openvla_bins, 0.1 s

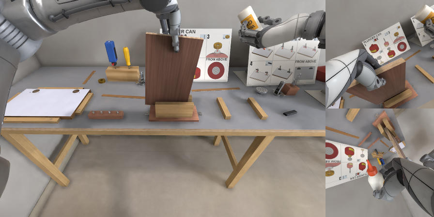R 308 -282 486, -23 -75 62, -82 49 29, 36, tips 14 24 134, 26 76 135, 7 78 135, -11 72 131. L 44 -207 466, 21 73 65, -5 67 -74, 13, tips 16 -32 134, 24 -62 135, 6 -62 135, -11 -62 131. Base. Camera 454, 0 -76 -65

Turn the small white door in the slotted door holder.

128 128 128 128 128 128 54 128 128 128 128 128 128 128 128 128 128 128 128 131 128 128 128 126 130 0 128 129 128 128 128 128 128 128 128 128 128 128 128 128 128
